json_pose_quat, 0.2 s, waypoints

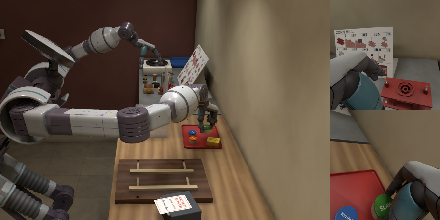R 906 13 68, 1 2 -100, 80 60 2, 30, tips 22 22 153, 22 91 155, 9 55 83. L 648 532 245, 18 -30 -94, -86 -51 -1, 119, tips 22 14 152, 30 -130 154, 6 -130 154. Base. Camera 521 -1605 866, 9 91 -40, 100 -9 3
{"right": {"position": [0.906, 0.013, 0.068], "rotation": [0.001, 0.450, 0.893, 0.009], "gripper": 0.030, "thumb": [0.022, 0.022, 0.153], "index": [0.022, 0.091, 0.155], "middle": [0.009, 0.055, 0.083]}, "left": {"position": [0.648, 0.532, 0.245], "rotation": [0.084, 0.855, -0.488, 0.155], "gripper": 0.119, "thumb": [0.022, 0.014, 0.152], "index": [0.030, -0.130, 0.154], "middle": [0.006, -0.130, 0.154]}, "base": [0.000, 0.000, 0.000]}

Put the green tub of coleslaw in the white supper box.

{"right": {"position": [0.869, -0.010, 0.093], "rotation": [-0.005, 0.477, 0.879, 0.018], "gripper": 0.015, "thumb": [0.022, 0.028, 0.153], "index": [0.023, 0.085, 0.155]}, "left": {"position": [0.647, 0.532, 0.246], "rotation": [0.083, 0.855, -0.489, 0.154]}}
